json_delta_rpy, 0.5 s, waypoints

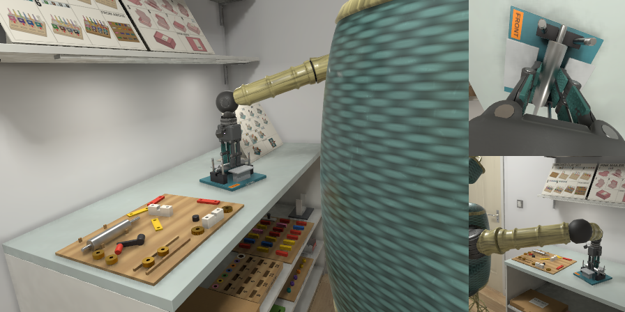R 836 -249 78, 0 1 -100, 100 8 0, 29. Base. Camera -102 480 395, 76 -60 -24, -63 -77 -7

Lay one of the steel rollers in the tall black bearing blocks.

{"arm": {"position": {"x": 0.6, "y": 0.2, "z": -2.1}, "rotation": {"roll": 0.0, "pitch": -0.1, "yaw": 0.0}, "grip": 0.00}}
